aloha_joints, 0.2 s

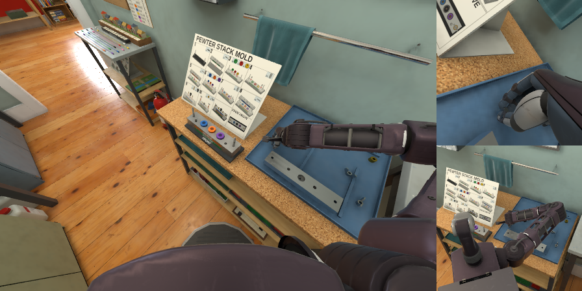R joints 99 64 -124 127 37 -66 97, 452 -242 30, 0 0 -100, 96 -27 -1, 3, tips 13 31 104, 20 46 105, 5 46 105, -8 34 51, -18 33 46. Torso joints 598. Base. Camera 123 -5 508, 57 -2 -82, -3 -100 0
[1.726, 1.112, -2.166, 2.212, 0.640, -1.152, 1.691, 0.04, 0.013, 0.031, 0.104, 0.020, 0.046, 0.105, 0.005, 0.046, 0.105, -0.008, 0.034, 0.051, -0.018, 0.033, 0.046, 0.598, 0.000, 0.000, 0.000]

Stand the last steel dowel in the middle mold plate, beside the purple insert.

[1.795, 1.120, -2.146, 2.251, 0.715, -1.194, 1.658, 0.00, 0.013, 0.035, 0.102, 0.019, 0.044, 0.105, 0.005, 0.044, 0.104, -0.008, 0.035, 0.050, -0.018, 0.034, 0.045, 0.598, 0.000, 0.000, 0.000]
